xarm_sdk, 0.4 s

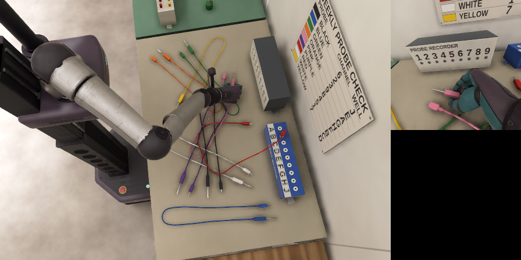R 609 93 17, 19 64 -74, 96 -29 0, 13, tips 15 27 125, 15 66 125, 7 44 74, -10 40 66, -22 39 60. Base. Camera 422 -490 1168, 0 33 -94, 99 -14 -5
arm.set_servo_cartesian([609.0, 92.9, 17.0, -179.9, -42.0, 73.0])
arm.set_gripper_position(113)
arm.move_thumb(14.5, 27.0, 124.9)
arm.move_index(15.3, 65.9, 125.5)
arm.move_middle(6.5, 43.7, 74.4)
arm.move_ring(-10.1, 40.3, 65.9)
arm.move_little(-21.5, 38.7, 59.7)
base.move(0.0, 0.0, 0.0)

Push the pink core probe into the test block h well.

arm.set_servo_cartesian([609.3, 92.4, 15.5, -180.1, -41.9, 73.1])
arm.set_gripper_position(38)
arm.move_thumb(14.9, 33.9, 123.9)
arm.move_index(15.3, 60.9, 125.5)
arm.move_middle(6.5, 43.6, 74.4)
arm.move_ring(-10.1, 40.2, 65.5)
arm.move_little(-21.3, 38.7, 59.7)
base.move(-0.1, 0.0, 0.0)
